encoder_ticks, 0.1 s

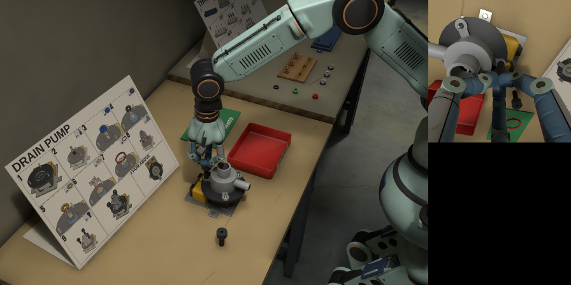R joints -37 37 82 -6 55 44, 448 345 123, 0 0 -100, 100 -7 0, 0, tips 0 -9 145, 6 3 143, -6 3 143. Torso joints 272. Base. Camera -73 1094 976, 42 -63 -65, -83 -56 1
1629,2467,2983,1980,2669,2550,0,0,-9,145,6,3,143,-6,3,143,272,0,0,2048

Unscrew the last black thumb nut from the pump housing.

1632,2477,2980,1980,2662,2201,0,0,-3,142,0,0,140,0,1,140,272,0,0,2048
